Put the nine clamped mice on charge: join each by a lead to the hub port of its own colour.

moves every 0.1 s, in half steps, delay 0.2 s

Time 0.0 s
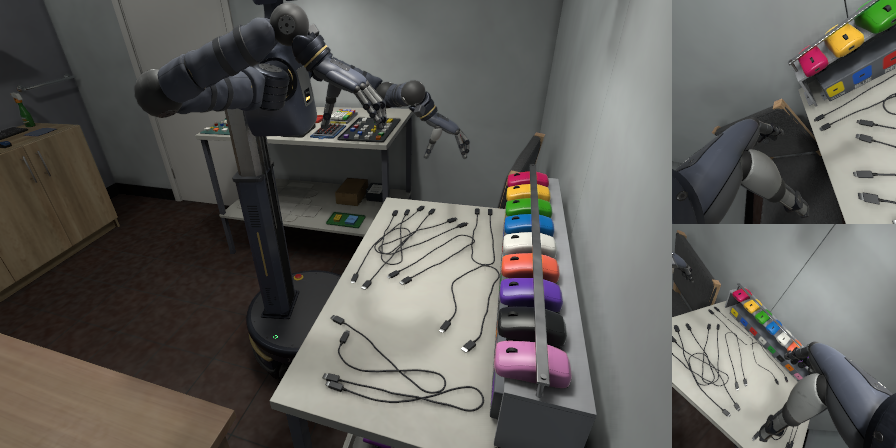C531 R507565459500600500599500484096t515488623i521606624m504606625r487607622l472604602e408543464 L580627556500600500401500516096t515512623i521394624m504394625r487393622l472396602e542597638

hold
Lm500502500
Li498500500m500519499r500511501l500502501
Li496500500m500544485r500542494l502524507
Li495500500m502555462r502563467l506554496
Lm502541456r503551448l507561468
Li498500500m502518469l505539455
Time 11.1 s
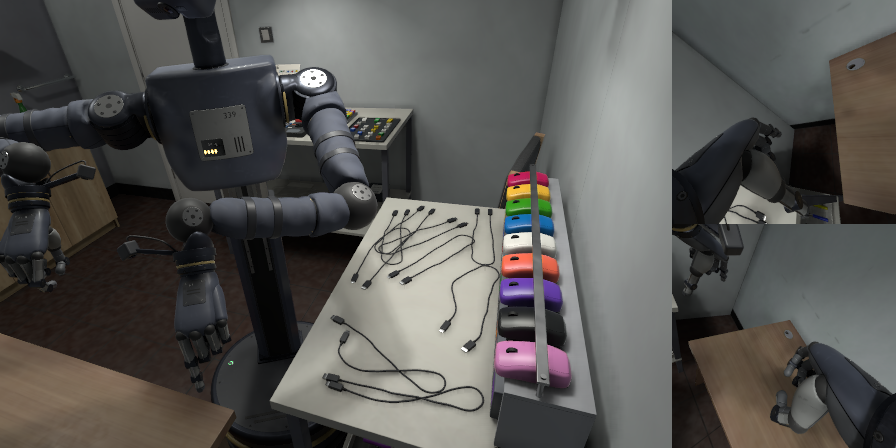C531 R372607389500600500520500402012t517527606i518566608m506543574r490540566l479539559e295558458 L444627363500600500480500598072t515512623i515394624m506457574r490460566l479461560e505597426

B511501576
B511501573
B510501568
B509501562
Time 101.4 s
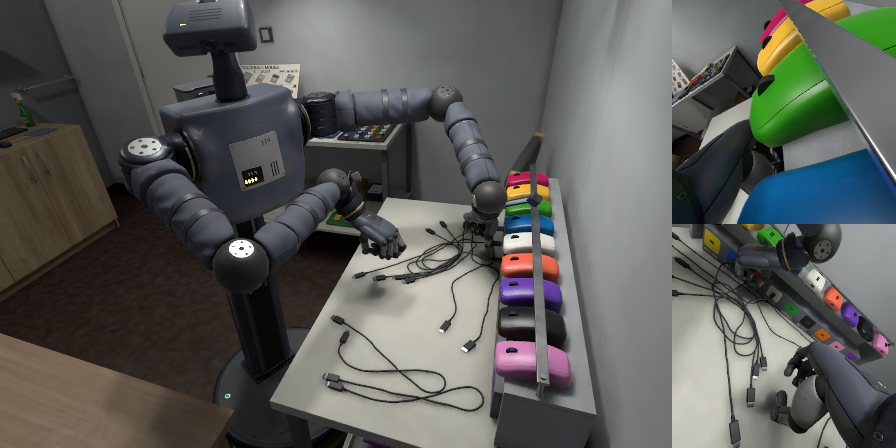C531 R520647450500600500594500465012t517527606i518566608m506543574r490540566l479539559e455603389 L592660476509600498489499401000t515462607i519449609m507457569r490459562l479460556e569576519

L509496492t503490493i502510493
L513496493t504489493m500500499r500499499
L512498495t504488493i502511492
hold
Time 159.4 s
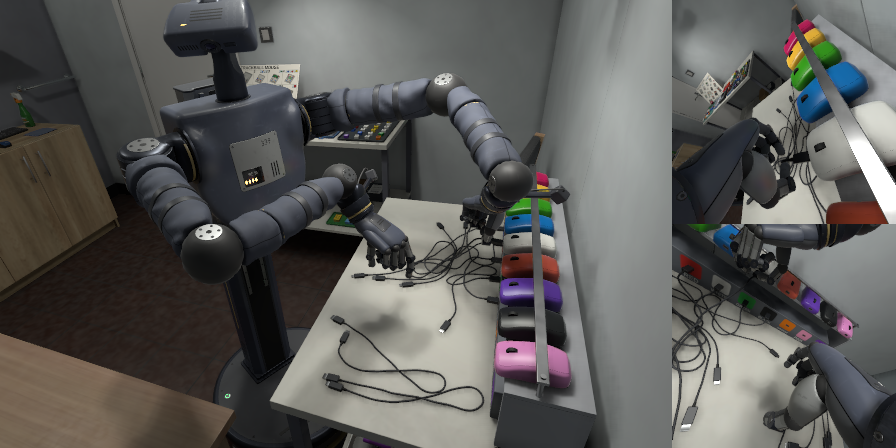C531 R521638430500600500587500450050t515502624i515591625m506543574r490540566l479539559e448588379 L574631441487599503490501401007t517469606i518437607m506456572r490460564l479461558e562562488

R485500527500486500500 L498536600501464475500t500498500i500501500r500500501
R497500510 L506546602504460474500
R500500500 L508552601508460475500e511512571
L507552599508460475500i500501500
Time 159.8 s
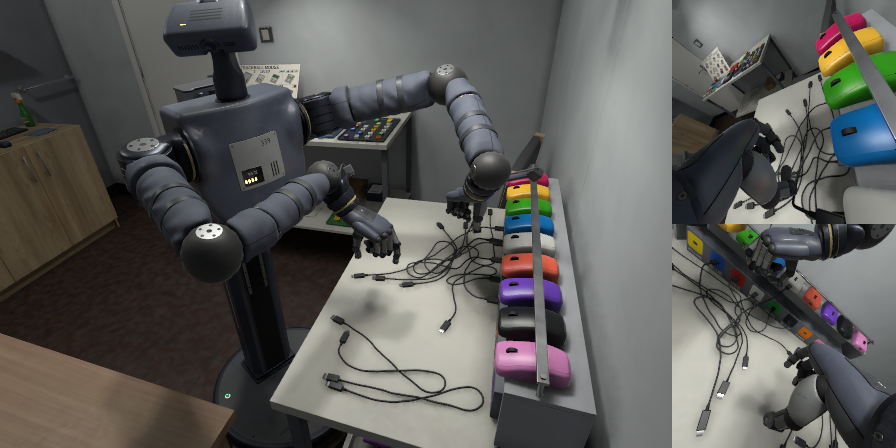C531 R516638439501600499594499465050t515502624i515591625m506543574r490540566l479539559e448588379 L573635459503600502513502401010t518471607i517435608m506457574r490460566l478461560e566560503

L507552599510460476500
L506554600512460476500
L508552595514462477500
L508546587515464479500
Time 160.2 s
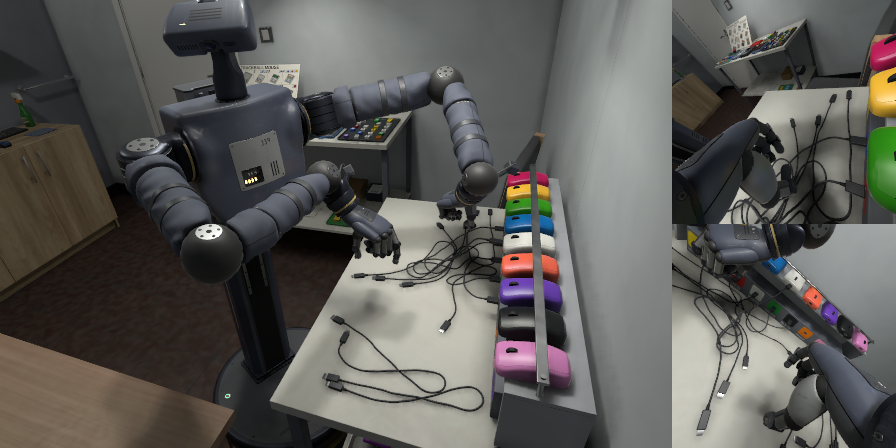C531 R516638439500600500594499465050t515502624i515591625m506543574r490540566l479539559e448588379 L575646482519597512542503410009t518470606i517436608m506457574r490460566l478461560e568564518

L506536569513470485500e499532537
L503526549510480488500
L504514526504490493500
L501504509501496498500
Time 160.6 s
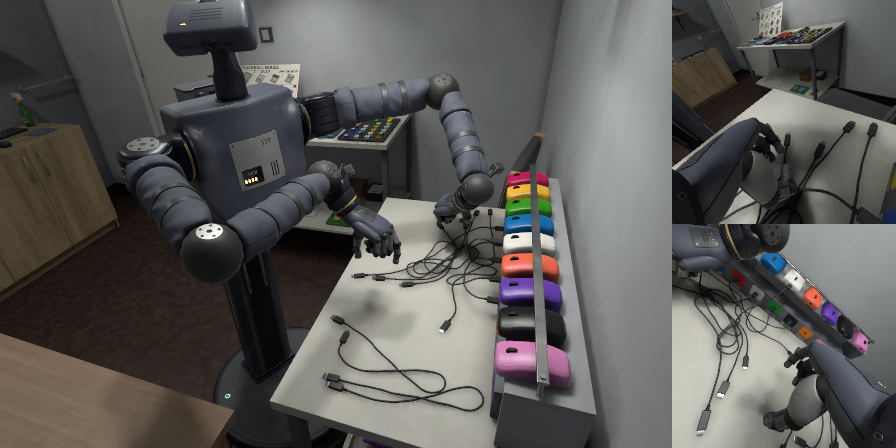C531 R516638439500600500594500465050t515502624i515591625m506543574r490540566l479539559e448588379 L577655499528592527564504423009t518470606i518436608m506457574r490460566l478461560e568570528

hold
hold
L510504514503500499500
L521510532503498497500
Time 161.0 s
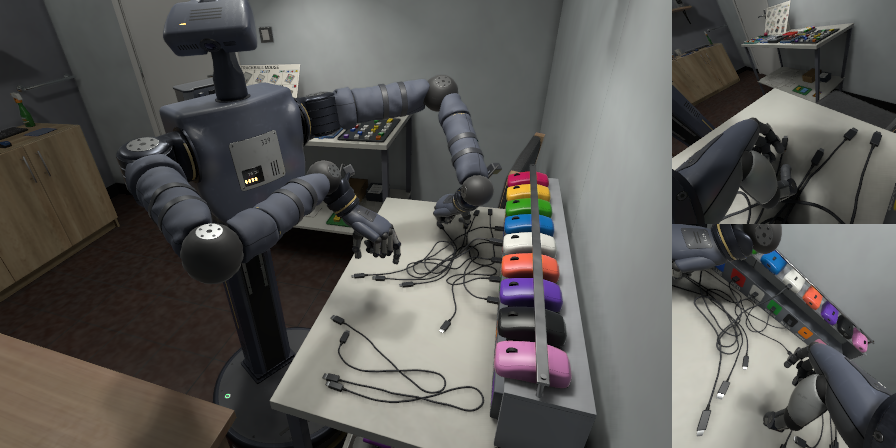C531 R516638439500600500593500465050t515502624i515591625m506543574r490540566l479539559e448588379 L577656502529591529566503425009t518470606i518436608m506457574r490460566l478461560e568572530

L529514547503494497500
L535518557503494497500e494520540
L536522559504494495500e493522536
L533526554506494495500e493514523
